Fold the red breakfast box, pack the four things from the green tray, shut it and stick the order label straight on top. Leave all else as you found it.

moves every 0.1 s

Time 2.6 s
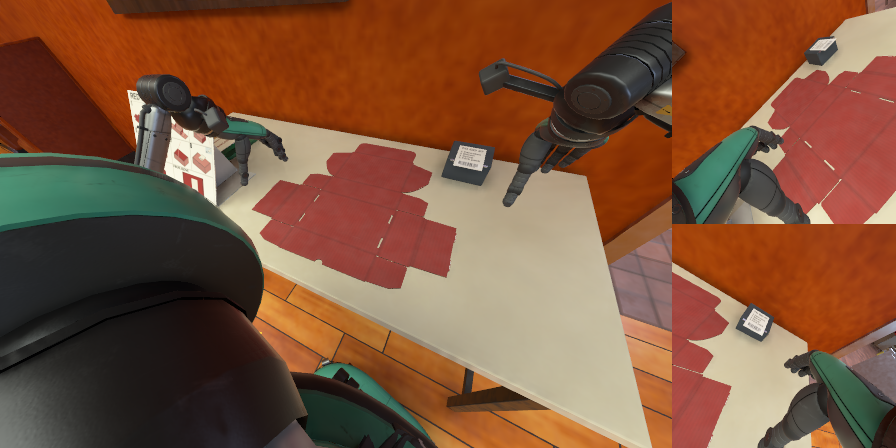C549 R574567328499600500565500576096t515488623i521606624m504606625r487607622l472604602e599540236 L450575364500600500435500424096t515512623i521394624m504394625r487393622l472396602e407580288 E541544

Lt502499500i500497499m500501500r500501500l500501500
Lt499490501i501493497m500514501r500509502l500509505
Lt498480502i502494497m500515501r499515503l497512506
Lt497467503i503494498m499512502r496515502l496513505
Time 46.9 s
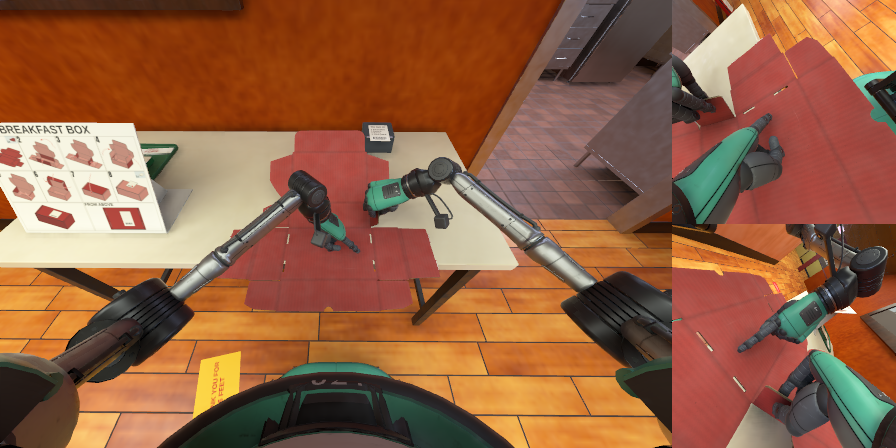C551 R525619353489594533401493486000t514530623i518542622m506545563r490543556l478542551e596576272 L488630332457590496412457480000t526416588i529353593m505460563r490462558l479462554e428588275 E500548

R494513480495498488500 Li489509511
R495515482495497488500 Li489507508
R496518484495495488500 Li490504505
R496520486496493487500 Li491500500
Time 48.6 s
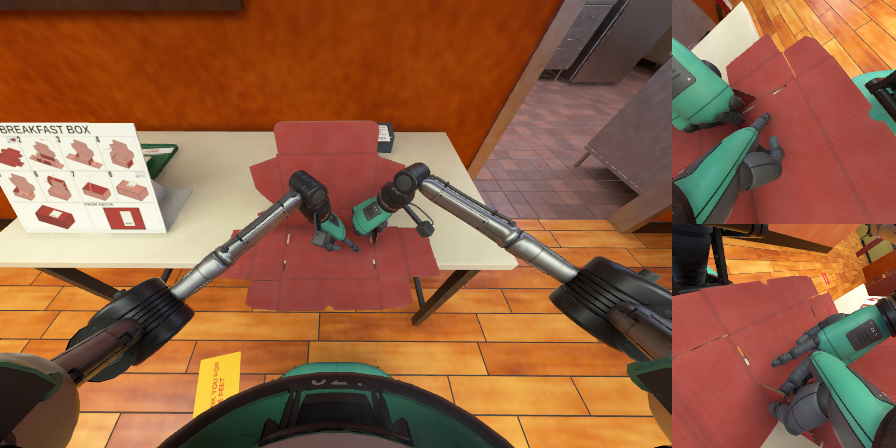C551 R524627343517594530407526473000t518529624i518541622m505545575r490543556l478542551e593575277 L488630332456590496412456480000t526416588i528352590m505460563r490462558l479462554e428588276 E500548

Rm500503508 Li493509511
Ri504482489m500503508 Li493509511
Rm500504508 Li493509511
Rm500504508
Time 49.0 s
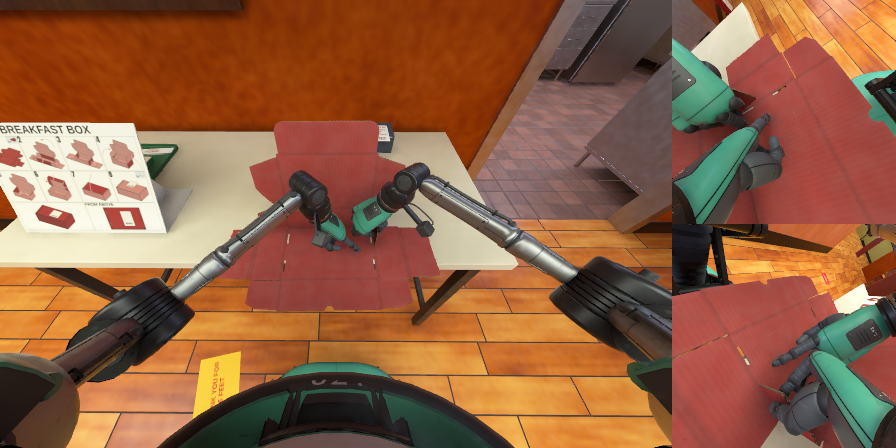C551 R524627343517594530407526473001t518529624i518541622m505548585r490543556l478542551e593575277 L488630332457590496412457480000t526416588i527352591m505460563r490462558l479462554e428588276 E500548

Rm500505507
Rm500506507 Li495509511
Ri503484491m500494501
Rm500495501 Li496509511
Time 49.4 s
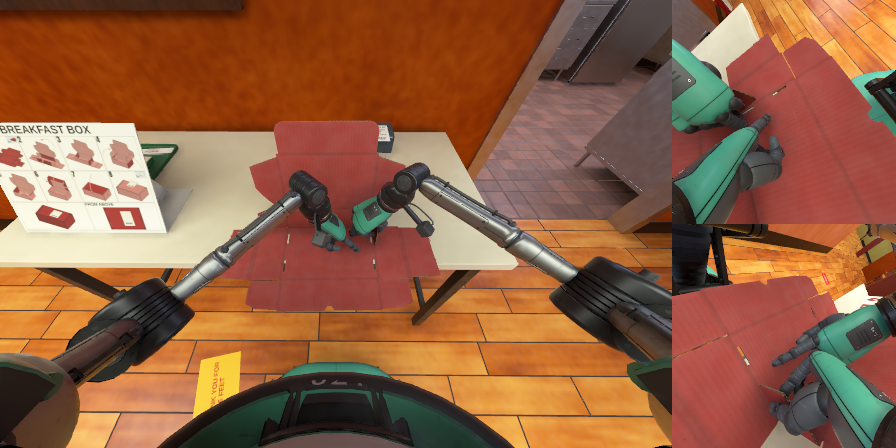C551 R524627343517594530407526473003t518529624i518541622m505553593r490543556l478542551e593575277 L488630332457590496412457480000t526416588i527352591m505460563r490462558l479462554e428588276 E500548

Rm500507507 Li497509511
Ri503483490m500507508 Li497508510
Rm500507507 Li497508510
Rm500508506 Li497508510
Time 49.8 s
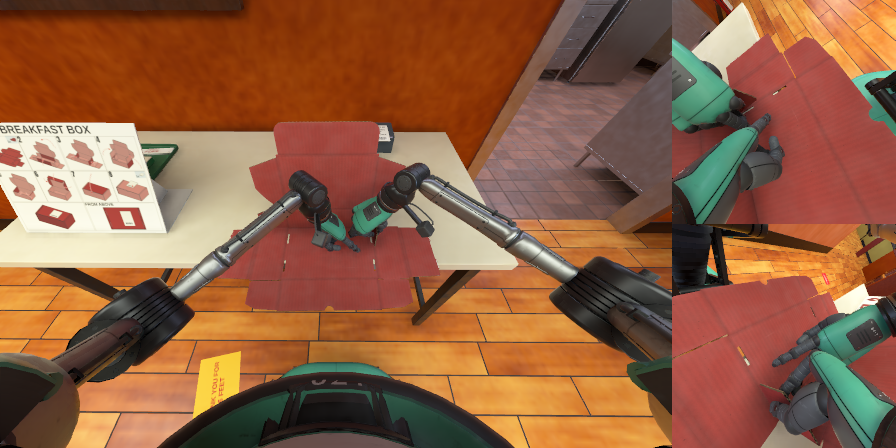C551 R524627343517594530407526473004t518530624i518542622m505556600r490543556l478542551e593575277 L488630332457590496412457480000t526416588i528352591m505460563r490462558l479462554e428588276 E500548

Rm500509506
Rm500509506 Li496507509
Rm500510505
Rm500510505 Li495507509
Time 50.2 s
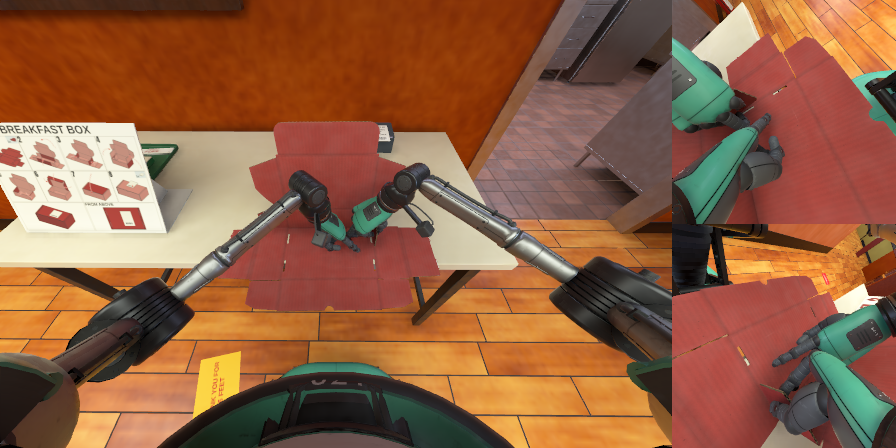C551 R524627343517594530407526473009t518530624i518542622m505566607r490543556l478542551e593575277 L488630332457590496412457480000t526416588i528352591m505460563r490462558l479462554e428588276 E500548

Rm500510505 Li495507509
Li494506508
hold
Rm499496503 Li494506507
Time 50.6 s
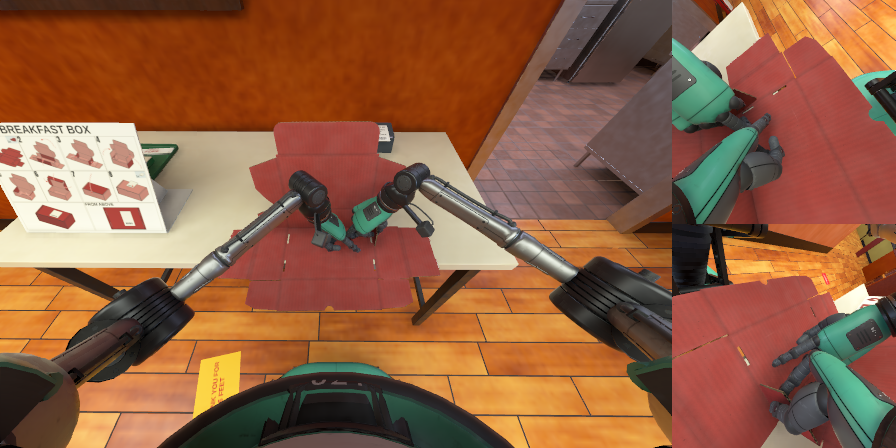C551 R524627343517594530407526473014t518530624i518542622m505576612r490543556l478542551e593575277 L488630332457590496412457480000t526416588i527352591m505460563r490462558l479462554e428588276 E500548

Rm499500503 Li494505507
Rm499510503 Li494504505
Rm500512503 Li495501502
Rm500512502 Li496500501
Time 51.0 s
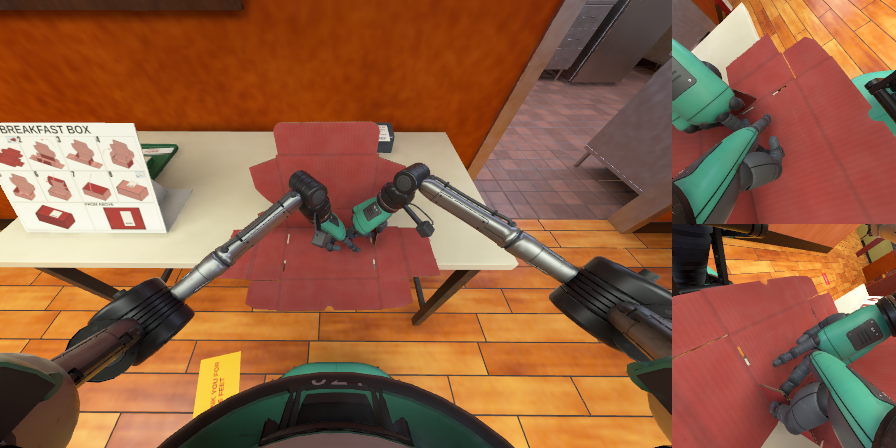C551 R524627343517594530407526473018t518530624i518542622m504583616r490543556l478542551e593575277 L488630332457590496412457480000t526416588i527352591m505460563r490462558l479462554e428588276 E500548

Rm500512501 Li497499499
Rm500511501 Li497501501
R500505501499500500500m500509501 Li497505507
Rm500505502 Li496508511
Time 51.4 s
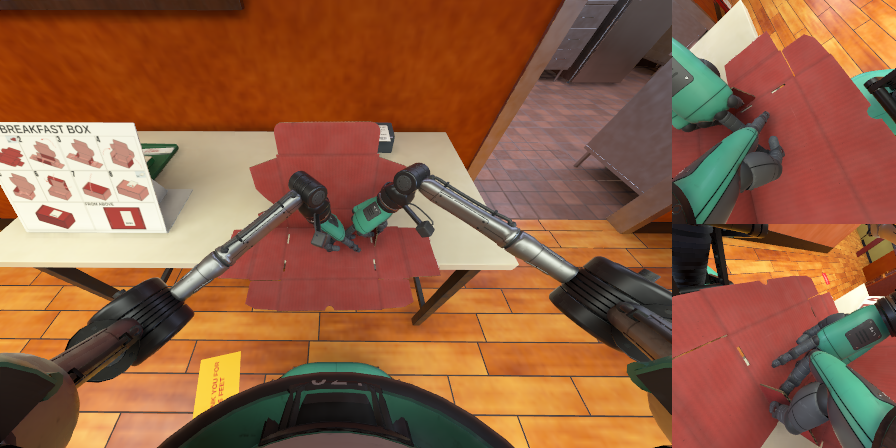C551 R524627343518594530407526473024t518530624i518542622m504596618r490543556l478542551e593575277 L488630332456590495413456480000t526416588i528349587m505460563r490462558l479462554e428588276 E500548

Li496509512
hold
Li496509512
Li496509511
Rm500498503 Li495509511
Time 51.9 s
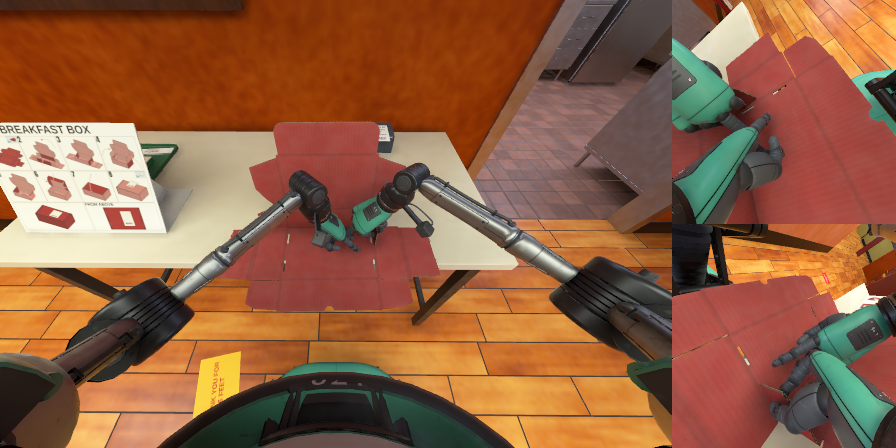C551 R524627343518594530407526473025t518530624i518542622m504598620r490543556l478542551e593575277 L488630332456590496412457480000t526416588i528352591m505460563r490462558l479462554e428588276 E500548

Rm500505501 Li495509511
Rm500506501 Li495509511
Rm500508500
hold
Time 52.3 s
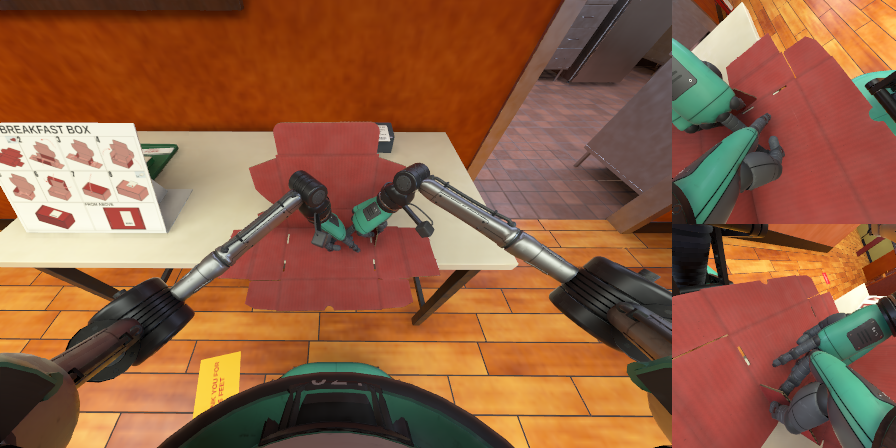C551 R524627343518594530407526473028t518530624i518542622m504604622r490543556l478542551e593575277 L488630332457590496412457480000t526416588i527352591m505460563r490462558l479462554e428588276 E500548

Rm500505501 Li495509511
Rm500505501
hold
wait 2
R499505500502502495500
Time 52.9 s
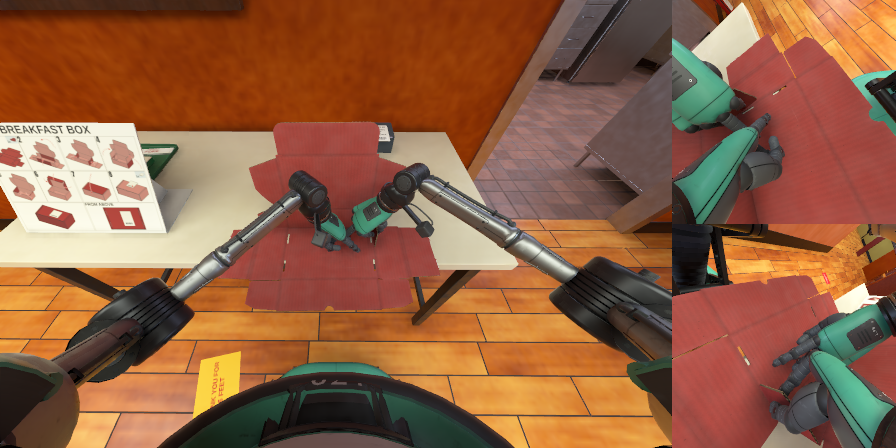C551 R524627343518594530407526473031t518530624i518542622m504609623r490543556l478542551e593575277 L488630332457590496412457480000t526416588i527352591m505460563r490462558l479462554e428588276 E500548

R499506499505504489500
R498506498506504487500
R498506497506504488500
R500509498503503491500m500504501
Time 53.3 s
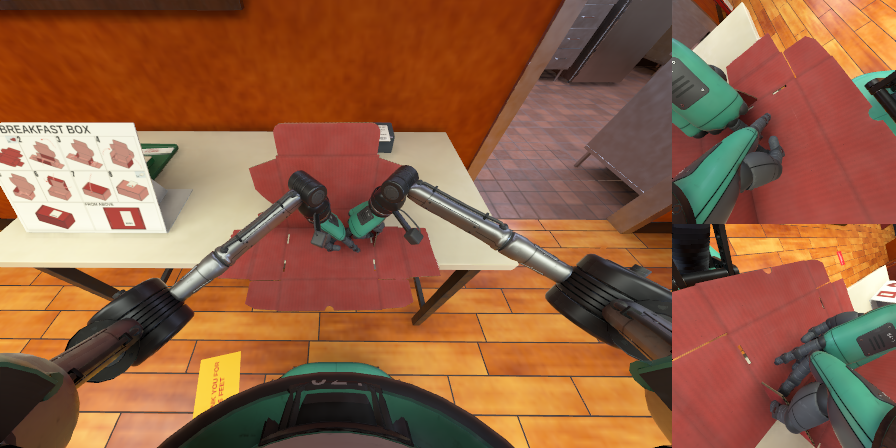C551 R524627342532588536411540481031t518531624i518544623m505610621r490543556l478542551e592574278 L488630332457590496412457480000t526416588i528352590m505460563r490462558l479462554e428588275 E500548

R501512498m498501502
R501513498m498499503 Li494509511
Rm497498503
Rm497498503
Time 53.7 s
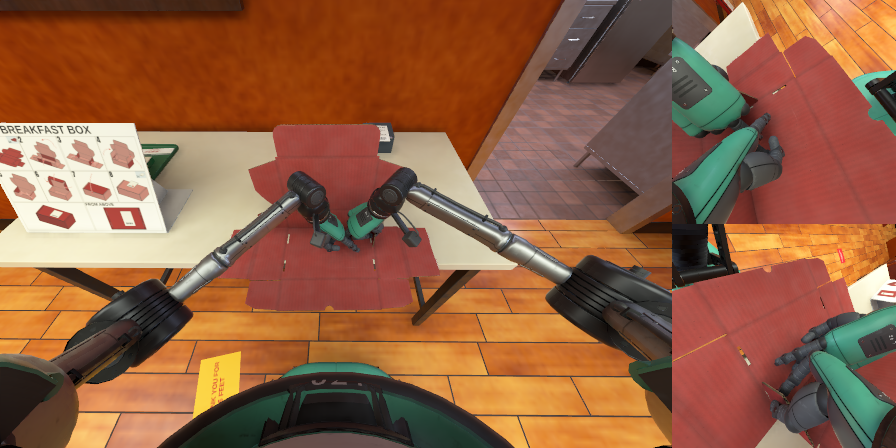C551 R523627343531587537410540481030t518531624i518545623m504608622r490543556l478542551e592575278 L488630332457590496412457479000t526416588i527351590m505460563r490462558l479462554e428588276 E500548

Rm498498503
L497503502i495509511
L491490502499499505500
L481478503500499503500i496509511
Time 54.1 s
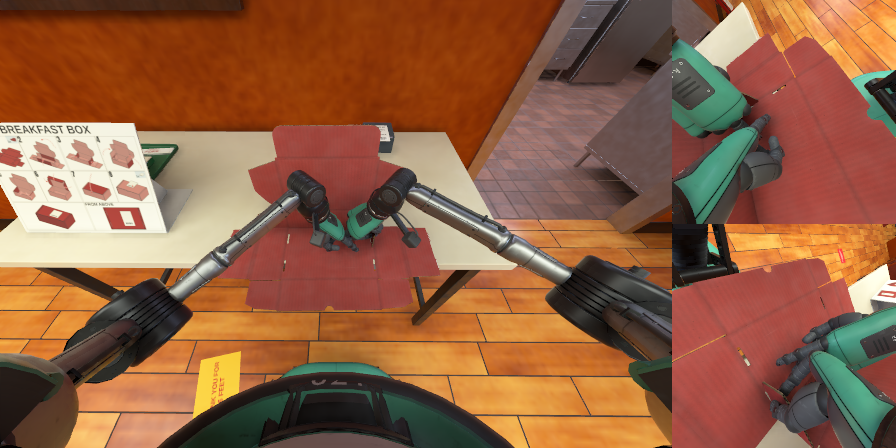C551 R523627342531587537410540481028t518531624i518544623m502604623r490543556l478542551e591575278 L486629332456590495412456479000t526416588i524355596m505460563r490462558l479462554e427587275 E500548

L465480503501499500500i500509510
L452490502501499497500i503500500
L445497503500499495500i503497497
L445498503500500494500i503495494
